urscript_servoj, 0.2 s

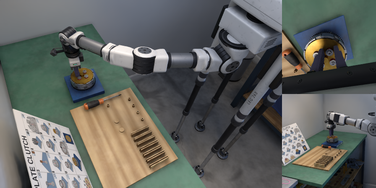R joints 12 95 102 50 79 84 -52, 787 -410 105, 1 0 -100, -17 -99 0, 26. Torso joints 670. Base. Camera 932 410 933, -35 -52 -78, -87 49 7
servoj([0.2174, 1.6629, 1.7760, 0.8711, 1.3715, 1.4699, -0.8998])
rq_move(196)
set_torso([0.670])
set_base([0.000, 0.000, 0.0000])

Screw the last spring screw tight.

servoj([0.2136, 1.6656, 1.7828, 0.8789, 1.3664, 1.4655, -1.0683])
rq_move(255)
set_base([0.000, 0.000, -0.0003])
